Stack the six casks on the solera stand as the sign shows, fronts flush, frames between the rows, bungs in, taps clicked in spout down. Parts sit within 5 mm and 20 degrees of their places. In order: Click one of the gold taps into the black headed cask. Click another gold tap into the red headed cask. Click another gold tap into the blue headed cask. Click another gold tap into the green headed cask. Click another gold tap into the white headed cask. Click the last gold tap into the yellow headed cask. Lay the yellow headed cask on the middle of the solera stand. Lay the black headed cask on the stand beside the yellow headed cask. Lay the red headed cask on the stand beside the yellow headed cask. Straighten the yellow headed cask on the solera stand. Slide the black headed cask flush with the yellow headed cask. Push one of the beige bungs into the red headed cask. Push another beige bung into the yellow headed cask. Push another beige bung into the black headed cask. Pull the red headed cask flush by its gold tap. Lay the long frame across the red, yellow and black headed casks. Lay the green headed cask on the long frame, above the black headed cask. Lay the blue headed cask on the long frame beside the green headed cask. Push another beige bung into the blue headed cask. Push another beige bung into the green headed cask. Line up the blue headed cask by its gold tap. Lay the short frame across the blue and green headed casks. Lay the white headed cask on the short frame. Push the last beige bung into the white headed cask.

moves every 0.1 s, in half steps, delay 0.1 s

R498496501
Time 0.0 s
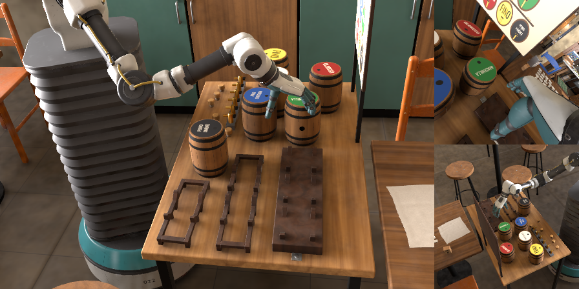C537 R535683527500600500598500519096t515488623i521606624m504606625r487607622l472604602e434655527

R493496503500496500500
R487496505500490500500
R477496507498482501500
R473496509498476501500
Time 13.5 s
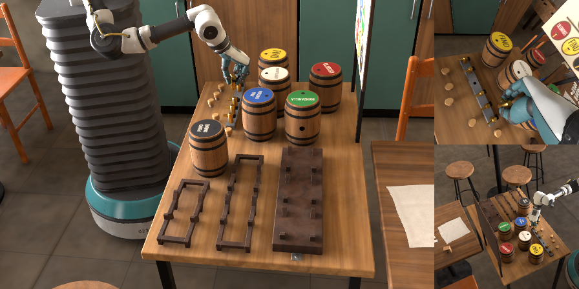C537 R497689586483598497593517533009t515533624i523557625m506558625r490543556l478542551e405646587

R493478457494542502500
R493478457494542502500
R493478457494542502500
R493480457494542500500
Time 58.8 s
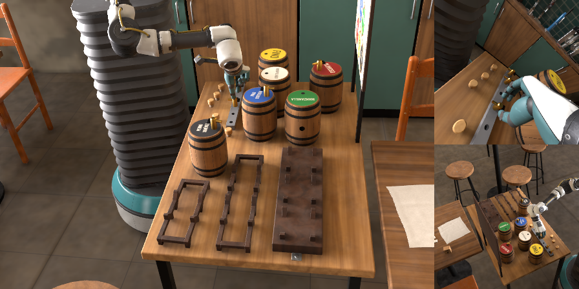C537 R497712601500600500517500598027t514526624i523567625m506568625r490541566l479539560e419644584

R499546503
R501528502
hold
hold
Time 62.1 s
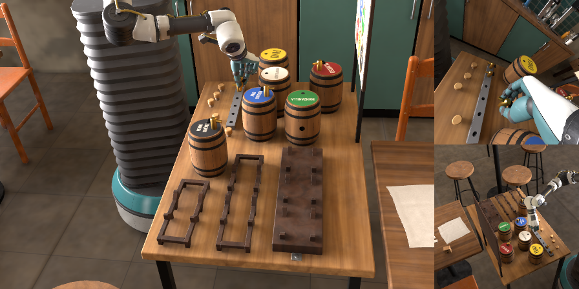C537 R505692590491600497553507584008t515535624i524559626m506557625r490543556l478542551e421624572

R543452469497544503500
R549456473496544502500
R555462477498544501500
R560464477499542498500
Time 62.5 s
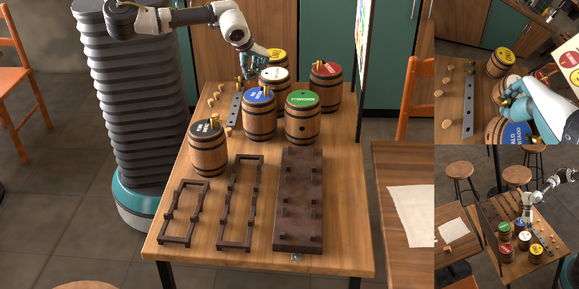C537 R514683584488599499575510565008t515535624i524559626m506557625r490543556l478542551e424623571

R559468475498542496500
R559470471498544494500
R558474467498544494500
R558476463496542495500
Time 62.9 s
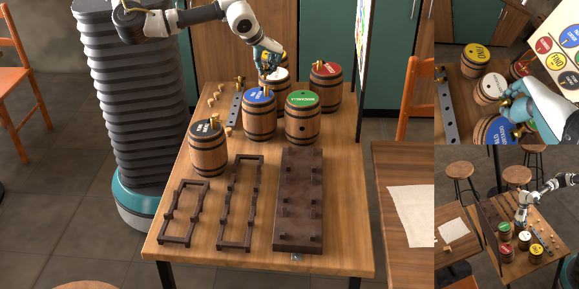C537 R526678578491600502591508541008t515535624i524559626m506557625r490543556l478542551e429629576

R558478463496542495500
R557476461495542493500
R555478460495542493500
R553480461495542493500
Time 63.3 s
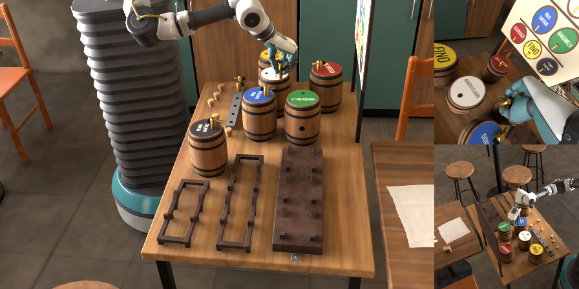C537 R536675572494600502598506517008t515535624i524559626m506557625r490543556l478542551e436634581

R551482461495544493500
R549484462495542493500i498487495m500495498
R541488468495534493500
R529496477496526495500
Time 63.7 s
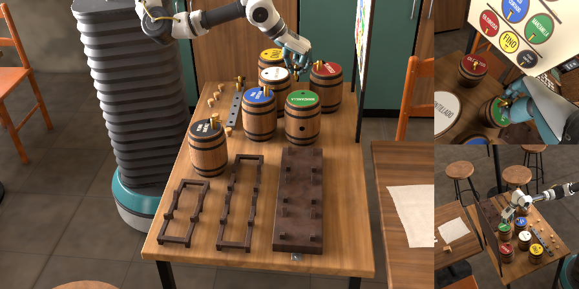C537 R546672564498600501599502489008t515535624i524559626m506557625r490543556l478542551e446638588

R514518488497514497500
R505534496
R498530501
hold
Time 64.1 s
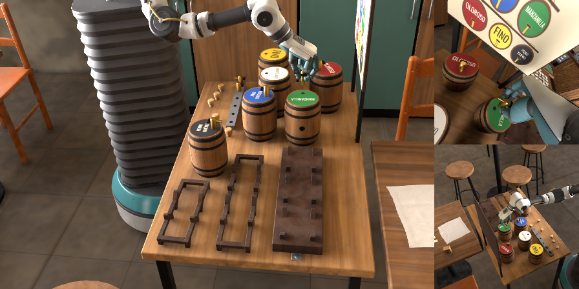C537 R549677561500600500598500480008t515535624i525559626m506557625r490543556l478542551e451639593

R496498502
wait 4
R497494503
hold
hold
hold
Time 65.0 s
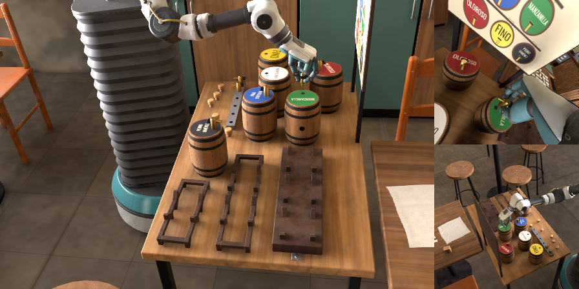C537 R549677561500600499598500481008t515535624i525559626m506557625r490543556l478542551e451640593

R496508502502500499500
R496518500i497486495m500496498
R496522500502498499500
R496514502
R498508501
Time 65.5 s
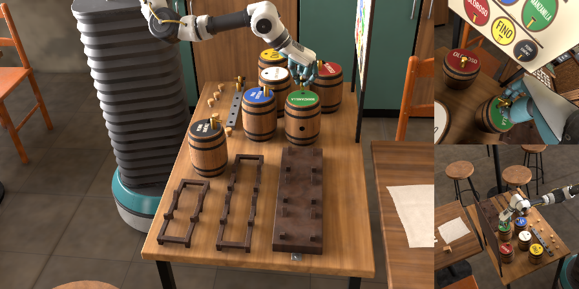C537 R549681561500600500598500481008t515535624i525559626m506557625r490543556l478542551e450640594

R500504500
R501504497
R500504500
R498504501
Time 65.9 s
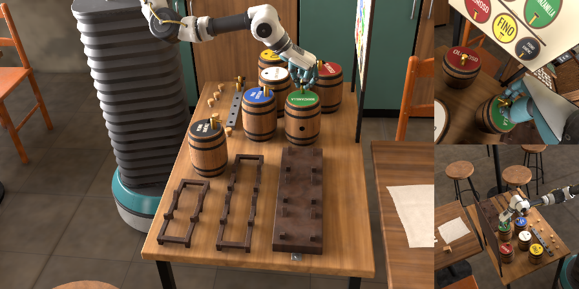C537 R549683560500600501598500481008t515535624i525558626m506557625r490543556l478542551e451641594

R498504501
hold
hold
hold
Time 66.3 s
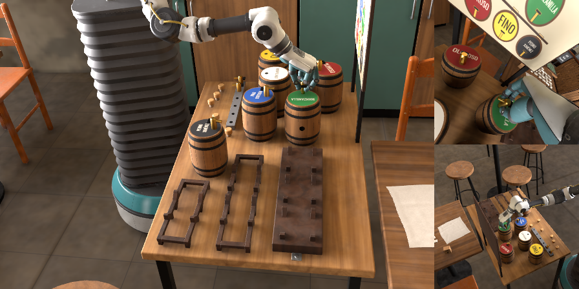C537 R549684560500600501598500481008t515535624i525558626m506557625r490543556l478542551e451641595

R497502503
R497508503t503513496i497489496m500497499
R497510503t501504499i499496499m500499500
Rt500499500i500501500m500501500
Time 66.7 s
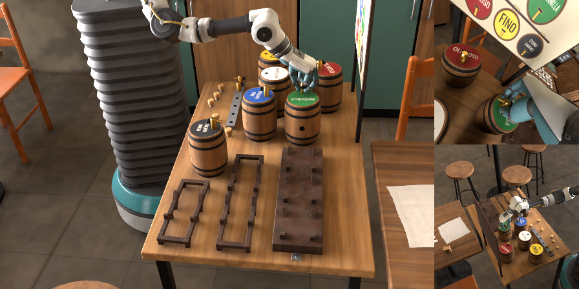C537 R549686560500600501598500481008t515535624i525558626m506557625r490543556l478542551e451641595

Rt500497500i500503500m500503500
Rt500496500i500505500m500505500
Rm500505500
Ri500504500r500499501l500499501
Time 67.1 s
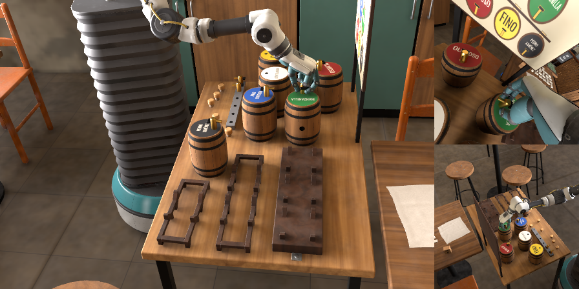C537 R549686560500600501598500481016t514531625i525562626m506561625r490543556l478542551e451641595

Ri499501500r500497503
R497492503t501496500i499504500m500505501r500498506l501498505
R497480503t501492500i499507500m500508501r500499504l501499504
R498464501m500508500r500500503
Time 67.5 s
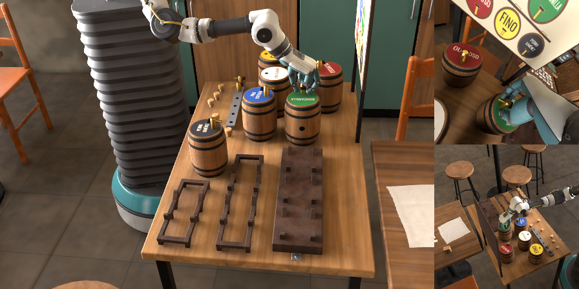C537 R549686561500600501598500481023t515528625i524566626m506565625r490540560l478540554e451641595

R500450500r500500502l500500502
R504446500r500500502
R517458499r500500502l500500502
R530478498r500500502l500500502
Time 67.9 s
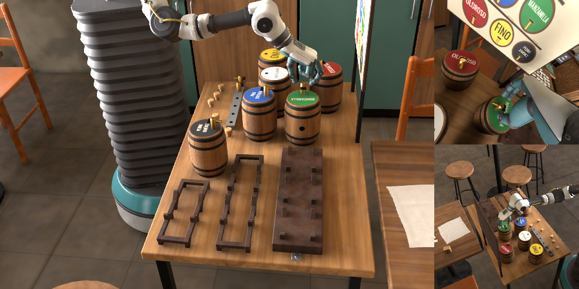C537 R551677560500600500598500481035t515522625i524571626m506572625r490540563l478540557e453639594

R530498500r500500502
R520508500r500500502l500500502
R509512501r500500502
R501512502
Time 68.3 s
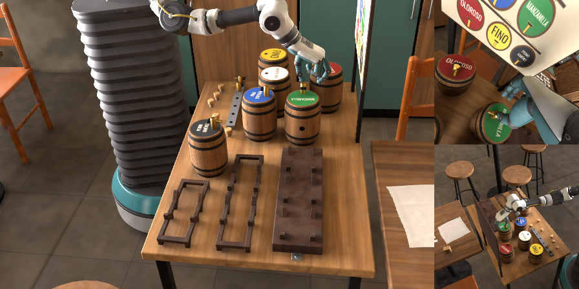C537 R555678560500600501598500481035t515522625i524572626m506572625r490540566l478540559e459637598

R497514503
R494526502t500501500
R496534502
R496540502t499501500
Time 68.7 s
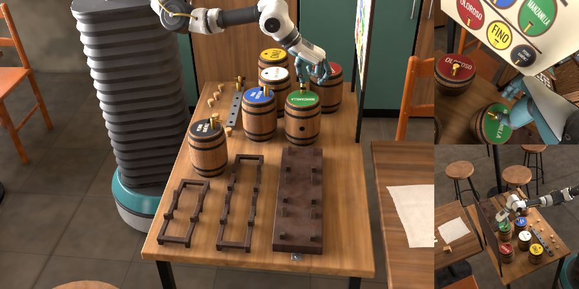C537 R555679560501600500598499481035t516522624i524572626m506572625r490540566l478540559e460636598

R496542502
hold
R499540503
Rt498502501
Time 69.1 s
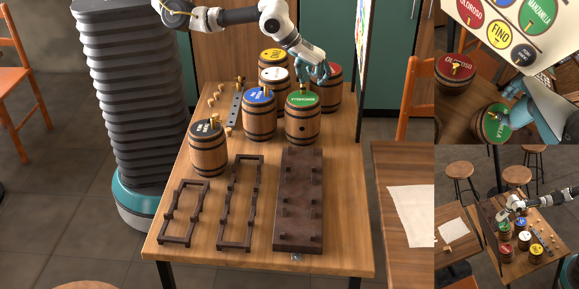C537 R555679559500600501598500481035t516521624i524572626m506572625r490540566l478540559e462635599

hold
R497526503
R497502503
R495480504t500504500i500496499m500496500
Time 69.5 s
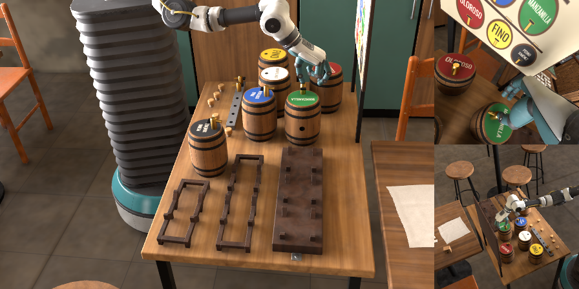C537 R555679560499600501598501481034t515522624i524572626m506572625r490540566l478540559e462635599

R494460507498498496500t500504499i499495499m500497499r500500499
R488454518498490496500t501510498i499492499m500494499r500500497l501500498
R478470535499480498500t501515496i499491498m500493498
R465488547498472501500t500501500i500501500m500500501r500500501l501500500
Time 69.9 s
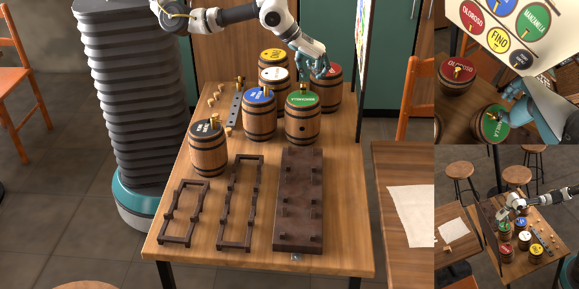C537 R554673562500600501599500487017t515532623i523563625m506566624r490540564l479540558e457637595

R460496554499464503500t500494502
R457498557502460504500
R456502560502458504500t500495501l500500501
R455506562502458504500
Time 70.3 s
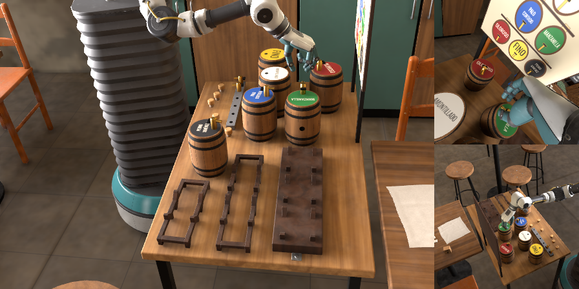C537 R546674572498600500599502512026t515527624i523567625m506568625r490540566l479540559e447639590

R455506562501460502500
R453506563501460502500
R453508563501458502500
R450510562501458502500
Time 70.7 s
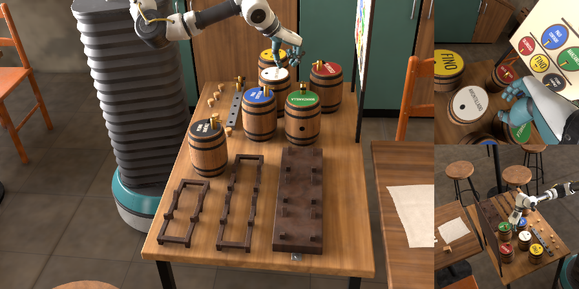C537 R538675583497600499594503535027t515526624i523567625m506568625r490540566l479540560e441639587

R452510561501460502500
R450512562501460502500
R450514562501458502500
R447516561501458502500
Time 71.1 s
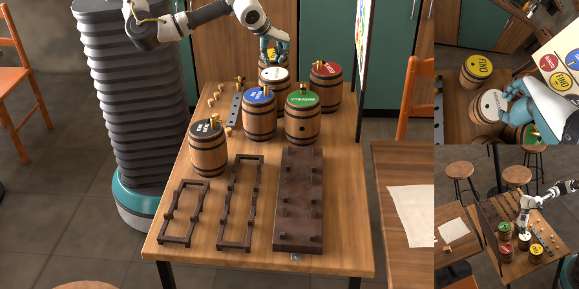C537 R527679596497600498578504562027t515526624i523567625m506568625r490540566l479540560e432638583

R447518561503460501500
R447524561503460501500
R447530559503458501500
R447536559502458499500
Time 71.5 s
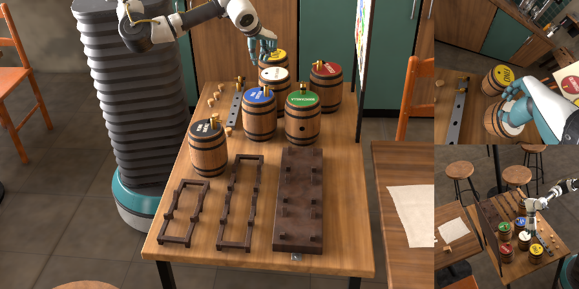C537 R517683607497600498558504581027t515526624i523567625m506568625r490540566l479540560e428640582

R447540559502460499500
R449548558502460499500
R449556558504460498500
R452558557504460498500
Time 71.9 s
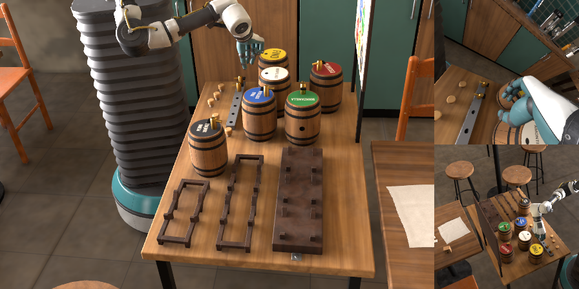C537 R508691616498600498537502593027t515526624i523567625m506568625r490540566l479540560e425644586

R459552552503464497500
R469548541501472497500
R481550523
R493540509500494500500
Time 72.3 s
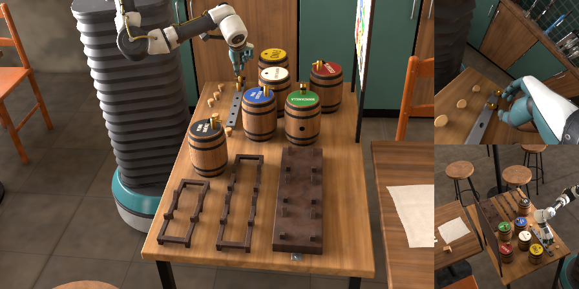C537 R501703626500600500516500599027t515526624i523567625m506568625r490540566l479540560e421655597

R499522503
R501504502
hold
hold
hold
